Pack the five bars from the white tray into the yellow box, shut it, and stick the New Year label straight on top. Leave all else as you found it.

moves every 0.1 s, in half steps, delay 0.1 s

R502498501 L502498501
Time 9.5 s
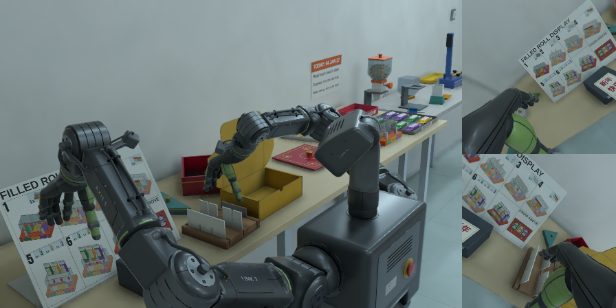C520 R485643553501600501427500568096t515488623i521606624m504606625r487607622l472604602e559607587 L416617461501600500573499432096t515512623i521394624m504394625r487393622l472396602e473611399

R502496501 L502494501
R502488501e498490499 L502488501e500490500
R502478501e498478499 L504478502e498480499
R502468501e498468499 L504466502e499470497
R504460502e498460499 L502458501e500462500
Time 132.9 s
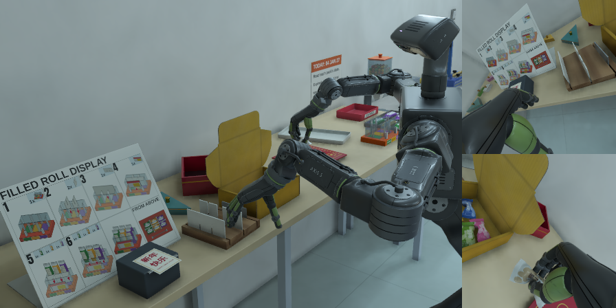C520 R557654684500600500405500532011t517533625i521559625m504559626r488559622l473561610e652608705 L504654528500600500595500468096t515512623i521394624m504394625r487393622l472396602e567613454

B501509494
B501510493
B501510493
B502510492
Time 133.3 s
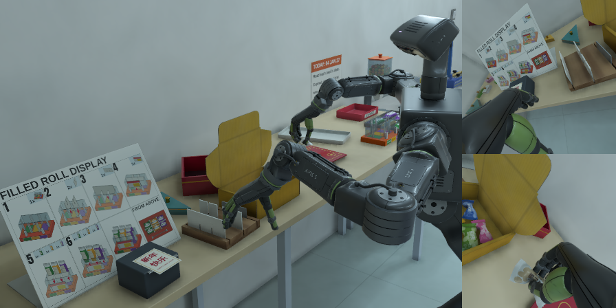C520 R557654682500600500406500533011t517533625i521559625m504559626r488559622l473561610e652608702 L502654527500600500594500466096t515512623i521394624m504394625r487393622l472396602e564613452

B502510493
B502510493
B501510494
B501509494
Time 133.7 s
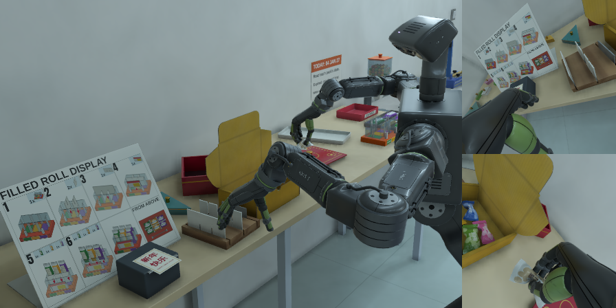C520 R558653680500600500406500535011t517533625i521559625m504559626r488559622l473561610e653608697 L499654526500600500593500464096t515512623i521394624m504394625r487393622l472396602e560613449

B501508495
B501506495
B501505496
B501504497
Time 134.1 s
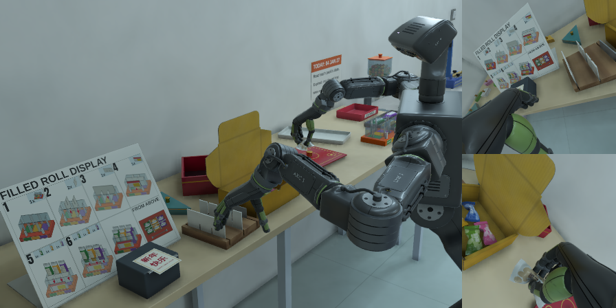C520 R558653678500600500407500537011t517533625i521559625m504559626r488559622l473561610e654608694 L497654525500600500593500463096t515512623i521394624m504394625r487393622l472396602e556613448

hold
hold
B500501499
B500502498
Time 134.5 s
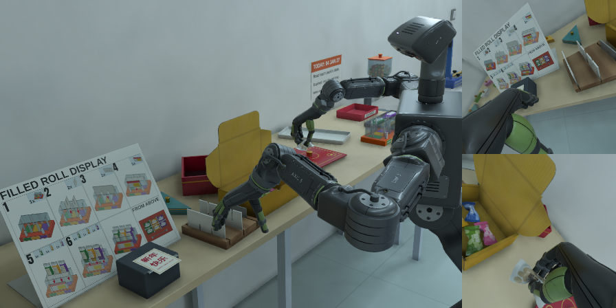C520 R558653677500600500407500537011t517533625i521559625m504559626r488559622l473561610e654608693 L496654525500600500593500463096t515512623i521394624m504394625r487393622l472396602e555613447

B500504497
B500505497
B501507496
B501508495
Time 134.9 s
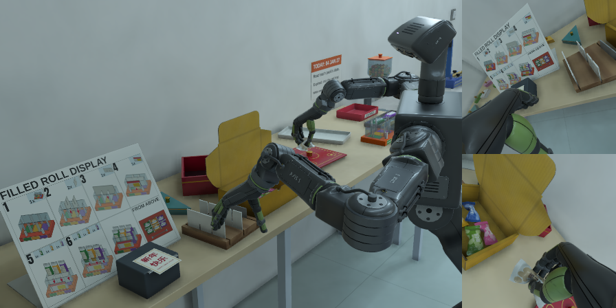C520 R558654676500600500407500538011t517533625i521559625m504559626r488559622l473561610e654608691 L496654525500600500592500462096t515512623i521394624m504394625r487393622l472396602e554613446

B501508494
B501509493
B502510493
B502510493
